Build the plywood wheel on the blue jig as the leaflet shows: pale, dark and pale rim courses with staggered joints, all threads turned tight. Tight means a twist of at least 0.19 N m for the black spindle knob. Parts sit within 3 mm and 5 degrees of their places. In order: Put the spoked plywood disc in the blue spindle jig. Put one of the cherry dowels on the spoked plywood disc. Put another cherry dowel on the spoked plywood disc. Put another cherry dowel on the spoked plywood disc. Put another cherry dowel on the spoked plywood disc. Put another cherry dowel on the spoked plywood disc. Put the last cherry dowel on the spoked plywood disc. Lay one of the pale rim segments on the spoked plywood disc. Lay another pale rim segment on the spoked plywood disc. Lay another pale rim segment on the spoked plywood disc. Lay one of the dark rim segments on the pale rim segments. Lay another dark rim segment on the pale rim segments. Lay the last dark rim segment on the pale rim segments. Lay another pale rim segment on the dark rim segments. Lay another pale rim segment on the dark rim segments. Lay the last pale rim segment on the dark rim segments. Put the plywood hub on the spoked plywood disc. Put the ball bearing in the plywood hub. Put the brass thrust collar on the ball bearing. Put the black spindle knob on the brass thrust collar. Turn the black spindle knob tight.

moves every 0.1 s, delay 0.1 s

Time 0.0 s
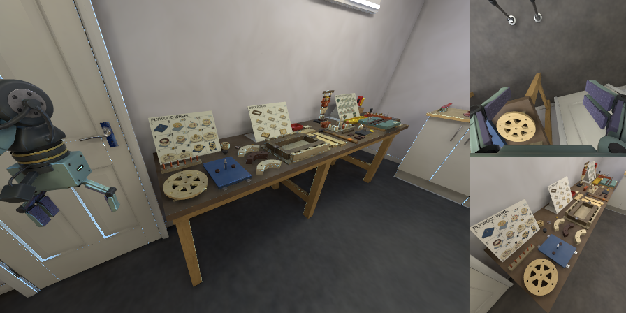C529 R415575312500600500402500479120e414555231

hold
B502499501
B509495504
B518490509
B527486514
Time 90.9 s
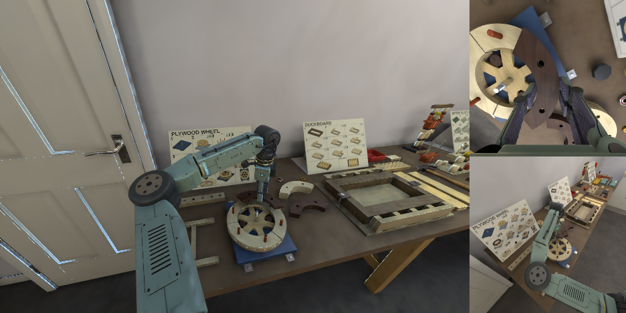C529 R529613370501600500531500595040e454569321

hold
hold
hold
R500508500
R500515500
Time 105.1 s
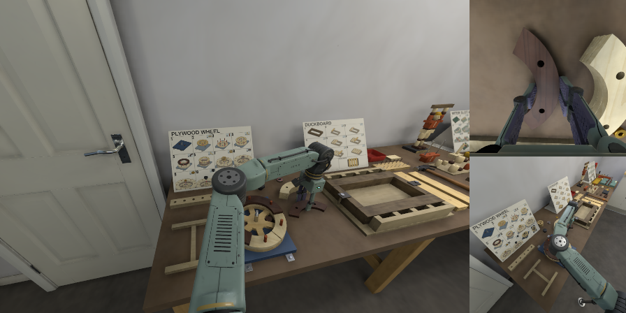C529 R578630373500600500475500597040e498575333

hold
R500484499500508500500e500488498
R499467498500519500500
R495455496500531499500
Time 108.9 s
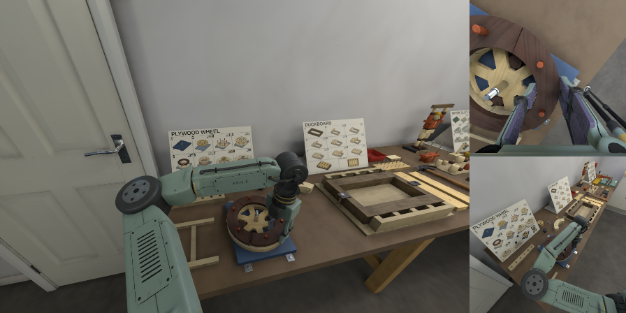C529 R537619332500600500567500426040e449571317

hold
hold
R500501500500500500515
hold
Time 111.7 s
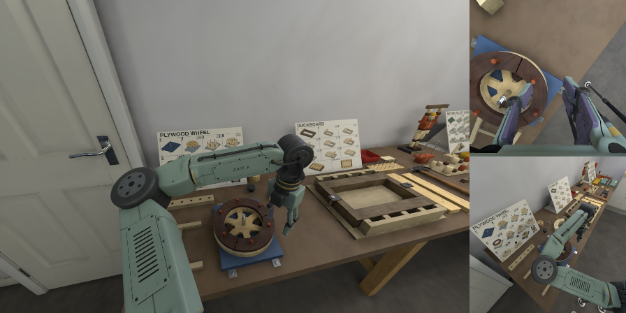C529 R537606332500600500567500426055e450564317

B505460500
B505458499
B505458499
B505458500
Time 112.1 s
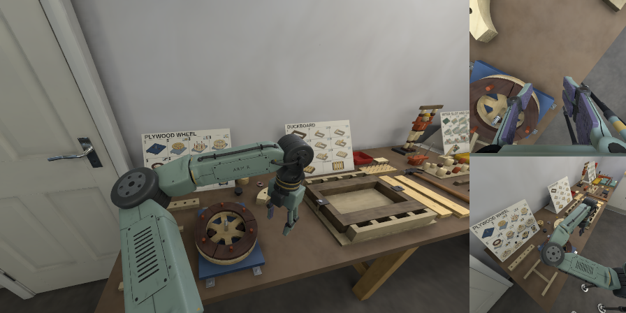C529 R537606332500600500567500426055e450564317

B505458500
B504459500
B504460499
B504462499
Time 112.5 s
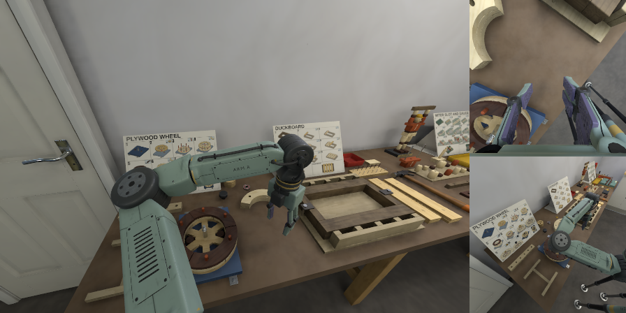C529 R537606332500600500567500426055e450564317

B504466500
B504469500
B504472500
B503476499
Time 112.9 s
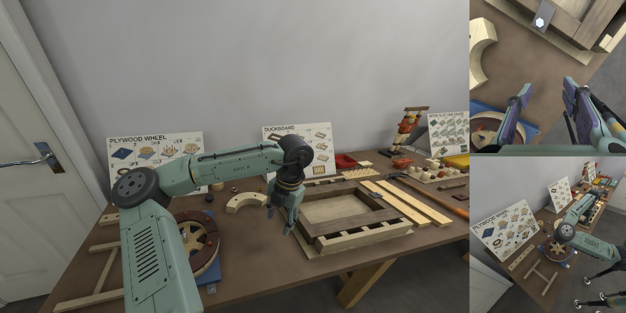C529 R537606332500600500567500426055e451564317

B502482500
B501488500
B501492500
hold
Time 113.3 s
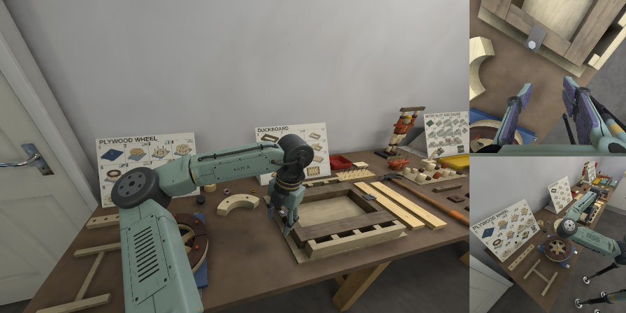C529 R537606332500600500567500426055e450564317

hold
hold
hold
hold
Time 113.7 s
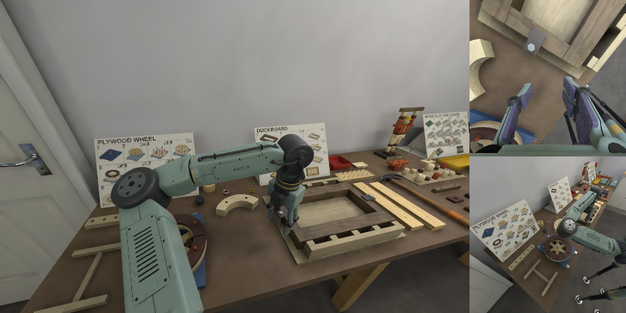C529 R537606332500600500567500426055e450564317

R491500512500486500500
R483500523500471500500e489495491
R479500528500462500500e488492489
R479500528500457500500e490489489
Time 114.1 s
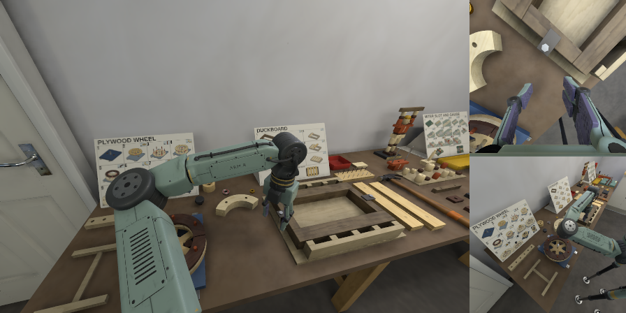C529 R533606337500600500581500441055e447563315

R480500527500455500500e492487489
R482500525501456500500e494489491
R483500523501456500500e496490492
R482499523500455500500e497489493
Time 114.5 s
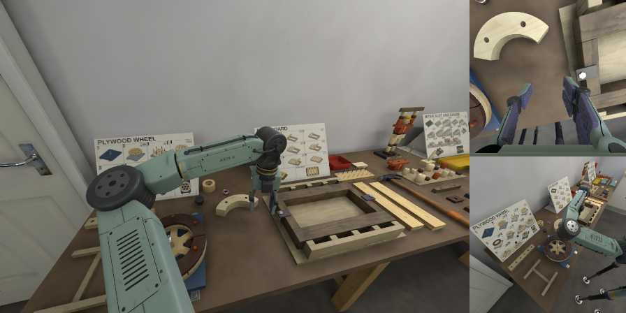C529 R525606348500600500600500503055e444559310

R483500523500456500500e499489494
R484500523501455500500e500489495
R483500523501455501500e501491496
R482499523500456500500e499504501
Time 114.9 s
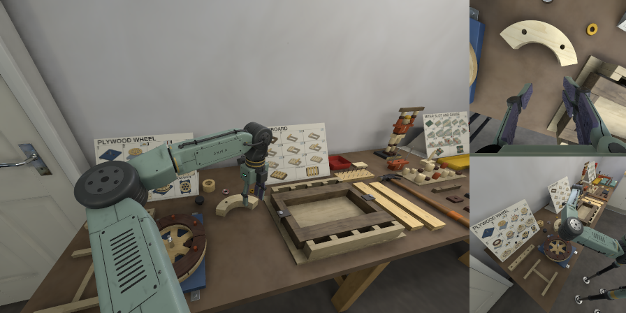C529 R517606358500600500576500565055e443554308

R482501524500456500500e499508503
R482503525500456500500e501501502
R481507526500456500500e503497501
R481511526501459500500e503499502
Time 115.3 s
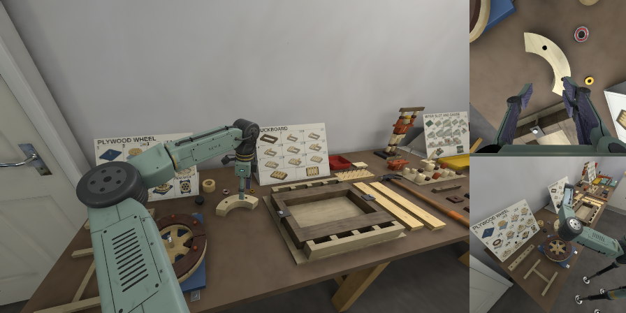C529 R508607370500600499510501599055e444555308

R487517518501470500500e501503502
R495518508500484500500
R498512502500493500500
hold
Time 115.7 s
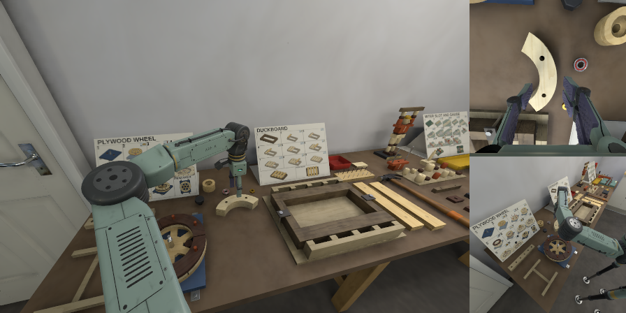C529 R504613377500600499473501596055e444556309

R500500500
hold
R500502500
R499512499
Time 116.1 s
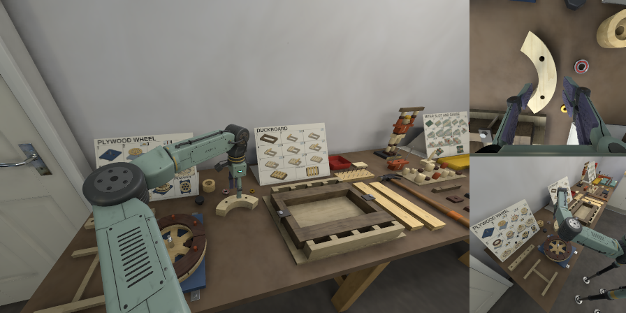C529 R504614377500600500471500596055e444556309

R499523499
R499524500
R499518500e498504500
R499509499e499501500
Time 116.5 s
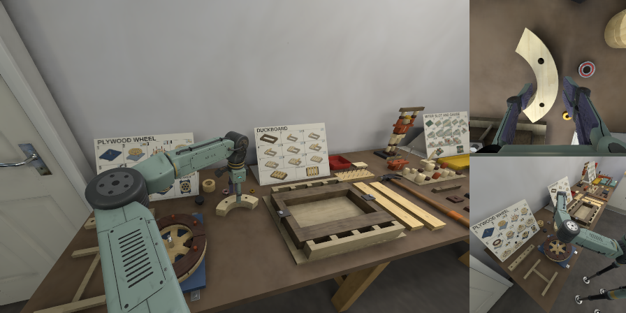C529 R503622377500600500472500596055e442560310

hold
hold
R500500500500500500475
hold
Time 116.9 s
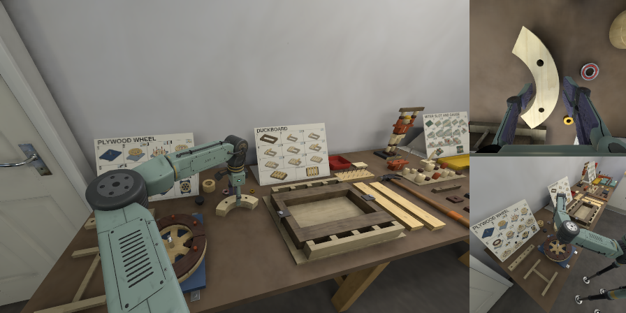C529 R503624377500600500472500596055e442561310

hold
hold
hold
hold
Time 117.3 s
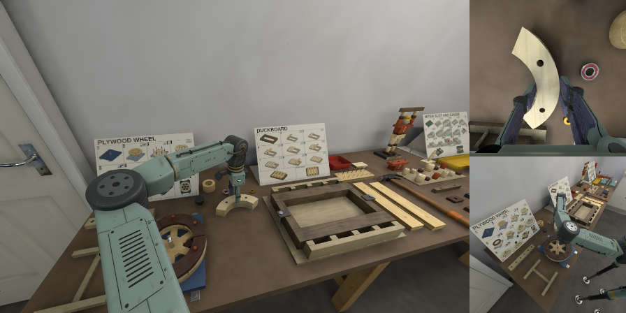C529 R503624377500600500472500596041e442561310

hold
hold
hold
hold
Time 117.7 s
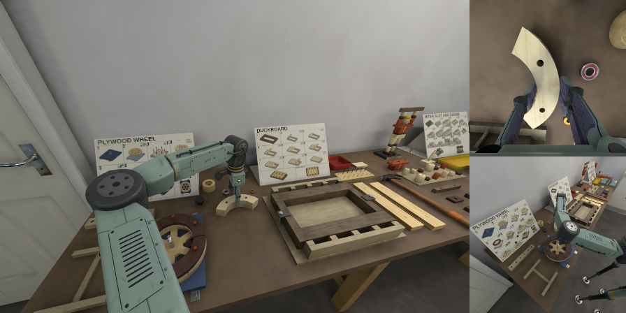C529 R503624377500600500472500596040e442561310

R499485499501506500500
R497469496501513500500
R491461485500523501500e493484487
R484464474499532501500e485486479
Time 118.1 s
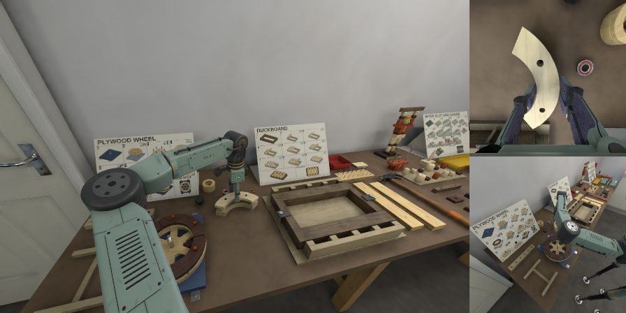C529 R502618376500600501481499598040e441559308

R478474465499539500500e475495472
R474487458499542500500e469504467
R472496455499544500500e467510464
R471499455499544500500e469515464
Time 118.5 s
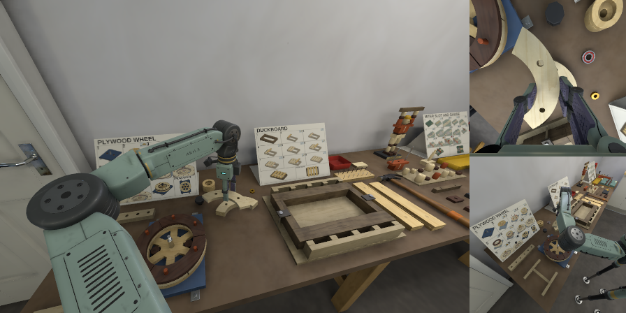C529 R494606362500600501535499594040e431556297

R471501455499543500500e471519463
R471502453499542501500e473518459
R472503455499538501500e479504454
R475506460498532500500e482505456
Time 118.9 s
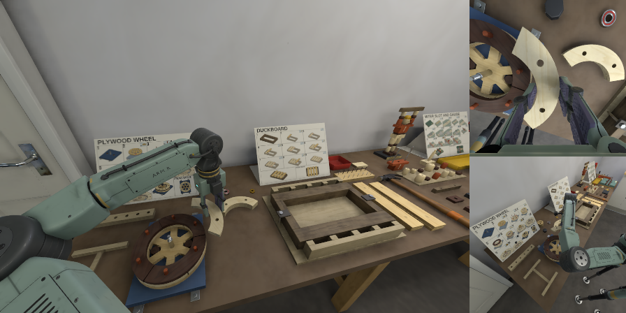C529 R481606342500600501584500554040e418563279

R483511471498522500500e487510469
R491514485499512500500e494505482
R496510494499506500500e498499491
Re500498497
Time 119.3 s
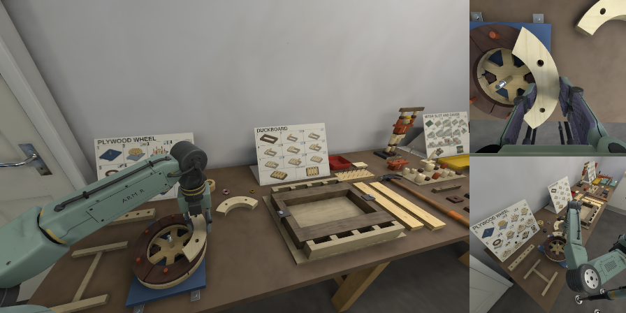C529 R474610329499600500598501522040e413565265

R500500499500500500500
hold
hold
R498501500
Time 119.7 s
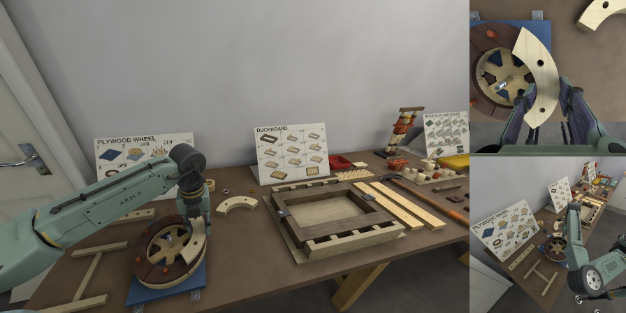C529 R473611329499600500598501520040e412564264

R496502500
R497502500
R499502500
R500504500
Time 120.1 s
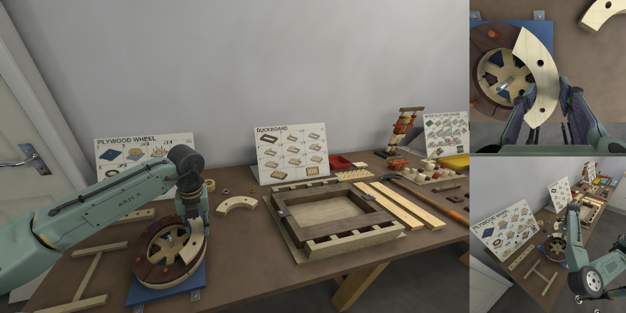C529 R472611329500600500598500520040e412565263

R500506500
R500504500
hold
hold
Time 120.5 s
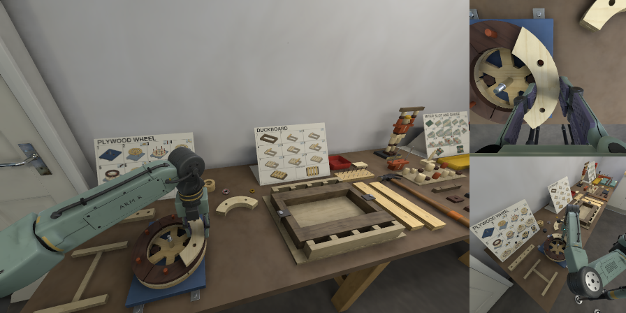C529 R472613329499600500598501520040e412566263

R501506500
R501511500
R501508499
hold
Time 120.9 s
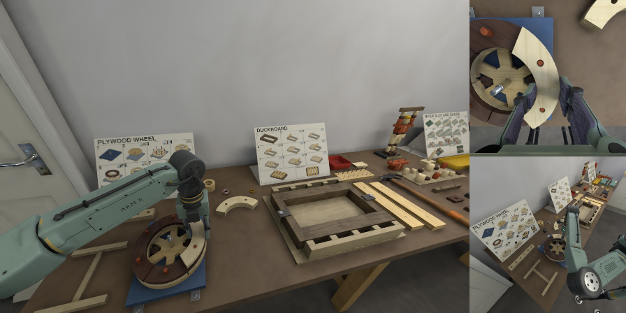C529 R472616329500600500598501520040e412568264

R500500500
hold
hold
hold
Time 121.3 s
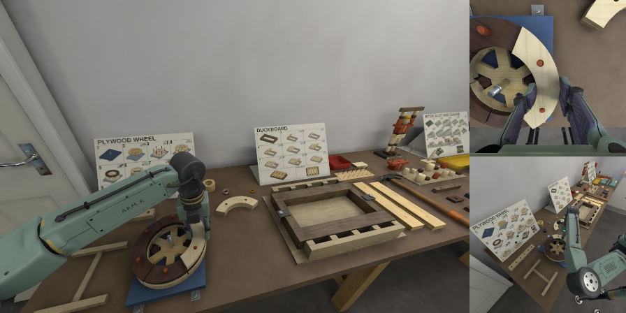C529 R472616329499600500598501520040e411568264

R500500500500500500515
hold
hold
hold
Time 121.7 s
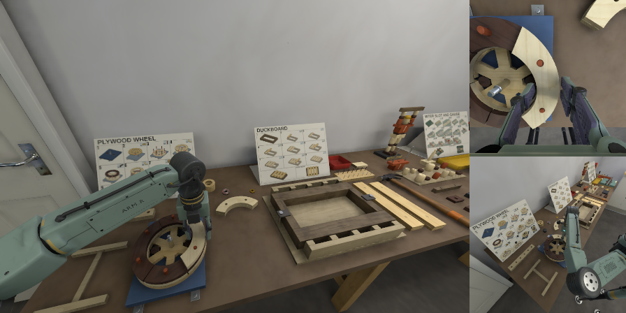C529 R472616329499600500598501520051e411568264

hold
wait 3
R502487504500495500500e503488503
R506474510500488500500e507480510
R516476524500477500500e514474525
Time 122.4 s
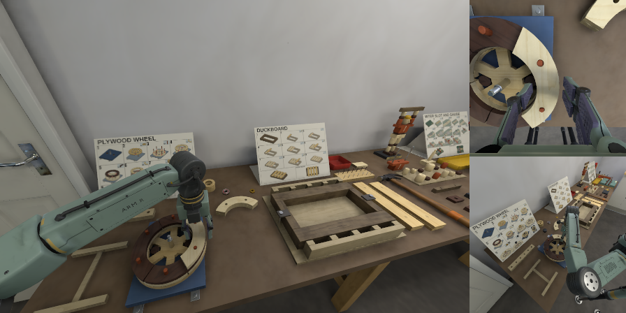C529 R473614329499600500597501523055e412566264

R524486537500467500500e521473538
R528493545500460500500e526474543
R528497544500458500500e526482542
R526499542501457500500e524497542
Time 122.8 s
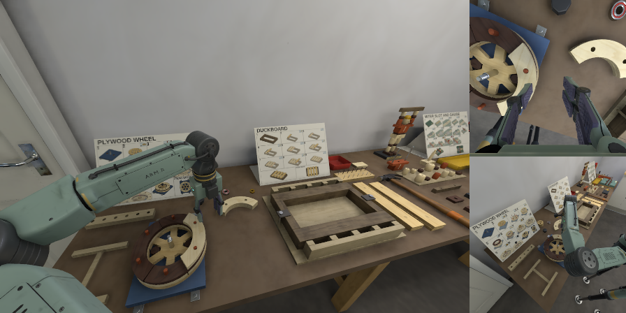C529 R482607343500600499577501563055e420555278

R526500543501456500500
R527502543501456500500e528500539
R527504543501457500500e529507539
R525513540501462500500
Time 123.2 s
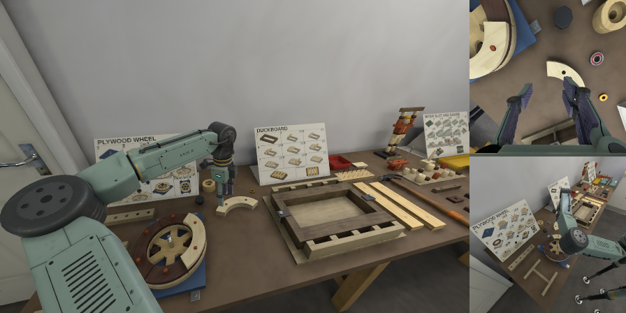C529 R493607362500600499522501597055e432553296

R521521534501468500500
R513523521501479500500
R505521508501489500500
R500514501
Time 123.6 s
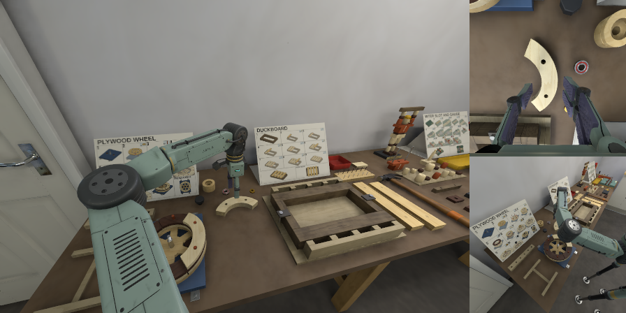C529 R502613376500600499476501597055e442557309

R499505500501499500500
hold
R500500500
R500502500
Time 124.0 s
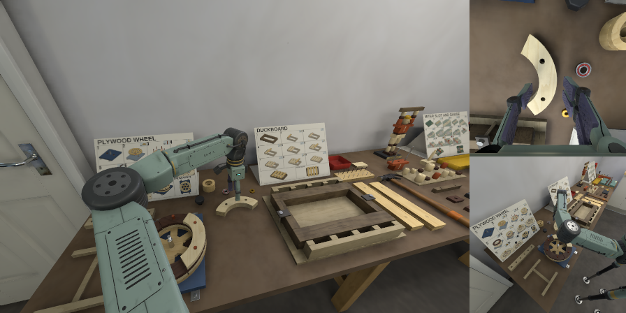C529 R502617376500600500472500596055e442559309

R500512500e499502500
R500523500
R501524501
R501519501
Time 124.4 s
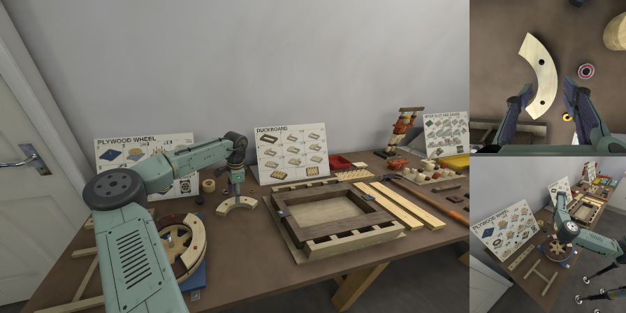C529 R502622376500600500472500596055e442561309

R500510500
hold
hold
R500500500500500500475
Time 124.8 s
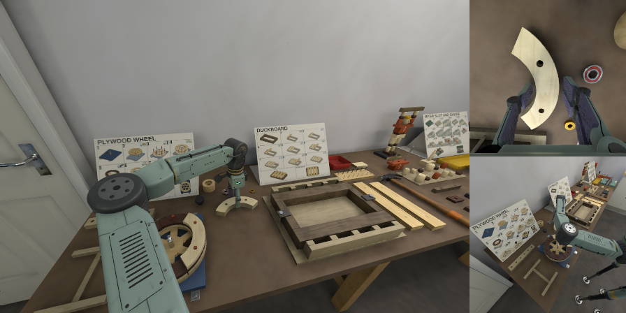C529 R502627377500600500472500596055e441564310

hold
hold
hold
hold
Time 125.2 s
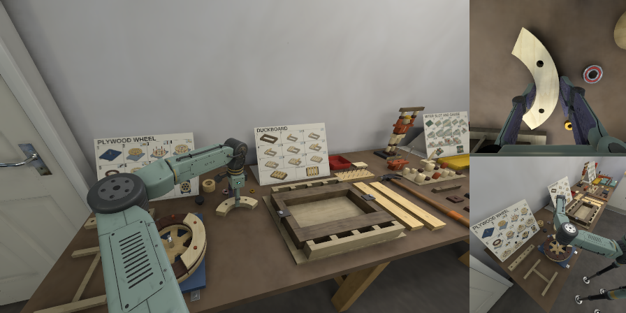C529 R502627377500600500472500596041e441564310

hold
hold
hold
hold
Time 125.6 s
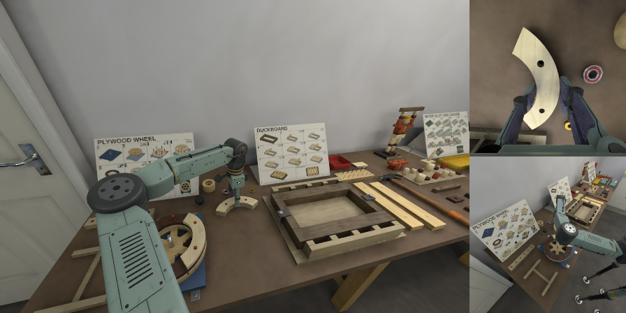C529 R502627377500600500472500596040e441564310

hold
R499485499500498500500
R497469498500497500500e501483495
R490459494500496500500e497477488
